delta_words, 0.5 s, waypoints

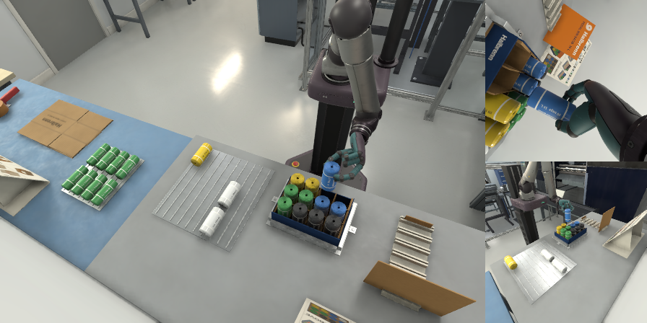R 199 755 547, -91 20 -37, 37 0 -93, 41, tips 16 19 124, 23 75 125, 6 75 125, -10 42 56, -22 42 51. Base. Camera 955, -8 78 62, 99 11 0

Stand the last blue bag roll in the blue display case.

R right 1 down 73 near 1 tipaway 0 close 14t502534490i498481496m500483495r500501500l501499501 B500500500
